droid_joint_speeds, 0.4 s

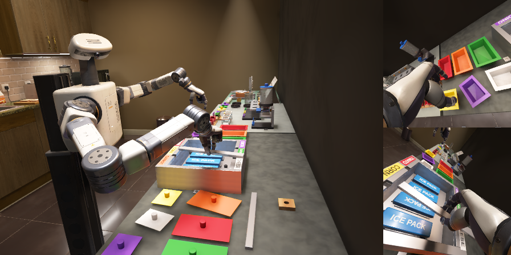R joints 62 56 -55 105 98 -59 -28, 546 -166 923, 11 19 -98, 39 90 22, 15, tips 16 31 124, 23 61 125, 6 60 125, -10 43 55, -22 42 51. L joints 82 77 -66 116 73 -76 38, 520 360 992, 0 0 -100, -100 0 0, 38, tips 15 -11 125, 15 -83 126, 6 -44 74, -10 -40 66, -22 -39 60. Torso joints 603. Base. Camera 498 -1086 1282, -2 96 -27, 100 0 -6

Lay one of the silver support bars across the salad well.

[-0.08, -0.18, -0.04, 0.07, 0.01, 0.01, -0.17, 1.00, 0.000, 0.000, 0.000, 0.000, 0.000, 0.000, 0.000, 0.000, 0.000, 0.000, 0.000, 0.000, 0.000, 0.000, 0.000, 0.00, 0.00, 0.00, 0.00, 0.00, 0.00, 0.00, 0.61, 0.000, 0.000, 0.000, 0.000, 0.000, 0.000, 0.000, 0.000, 0.000, 0.000, 0.000, 0.000, 0.000, 0.000, 0.000, 0.000, 0.000, 0.000, 0.000]
